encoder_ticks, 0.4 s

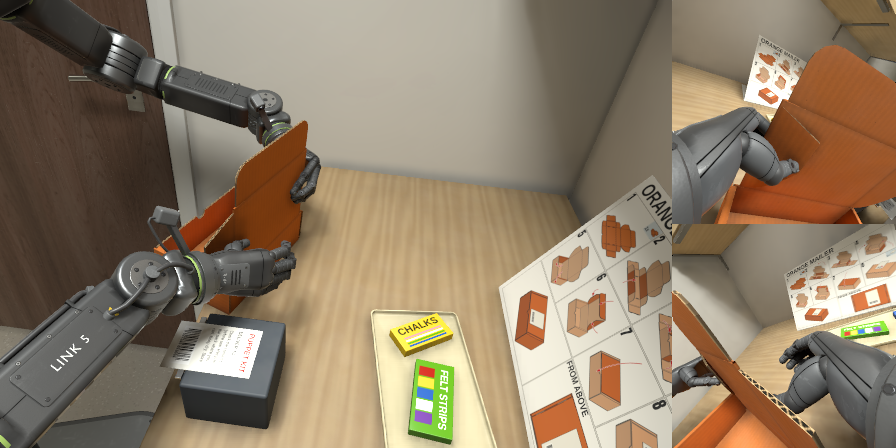R joints 7 40 -52 119 -28 -31 138, 438 -30 993, 33 87 -37, 94 -35 0, 45, tips 11 11 104, 18 68 105, 3 68 105, -10 69 102, -23 71 92. L joints 27 41 -43 82 122 -47 -9, 501 105 994, -33 -86 -38, -93 36 1, 4, tips 12 -22 104, 18 -39 104, 4 -39 105, -11 -42 102, -23 -45 92. Torso joints 864. Base. Camera 394 -565 1442, 21 77 -60, 97 -21 7
2125,2505,1451,3399,1728,1695,3615,45,11,11,104,18,68,105,3,68,105,-10,69,102,-23,71,92,2358,2510,1562,2977,3436,1518,1945,4,12,-22,104,18,-39,104,4,-39,105,-11,-42,102,-23,-45,92,864,0,0,2048

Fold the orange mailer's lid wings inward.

2133,2498,1448,3395,1732,1690,3610,36,13,15,104,18,63,105,3,63,105,-10,64,102,-23,68,92,2353,2510,1563,2982,3434,1531,1947,1,15,-53,91,15,-23,96,6,-22,91,-10,-39,101,-22,-42,91,864,0,0,2048
